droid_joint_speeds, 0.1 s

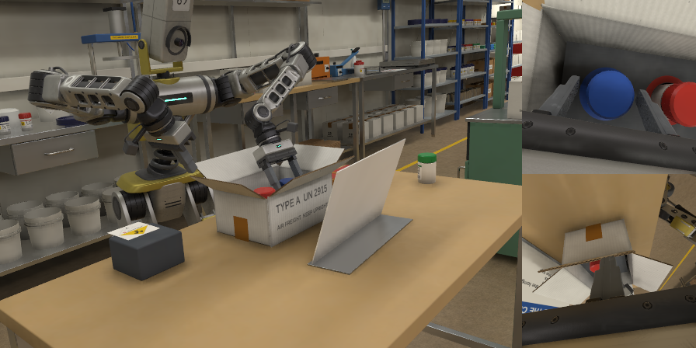R joints 109 39 -112 70 -41 79 -80, 520 -167 205, -12 52 -85, -97 -23 0, 0. L joints 113 26 -127 108 -112 60 100, 508 123 96, 50 9 -86, 17 -99 0, 80. Torso joints 350. Base. Camera 1532 -648 455, -81 54 -24, 57 82 -7

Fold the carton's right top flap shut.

[0.00, 0.00, 0.00, 0.00, 0.00, 0.00, 0.00, 1.00, 0.28, 0.13, 0.19, 0.05, 0.44, 0.17, -0.34, 0.27, 0.000, 0.000, 0.000, 0.00]
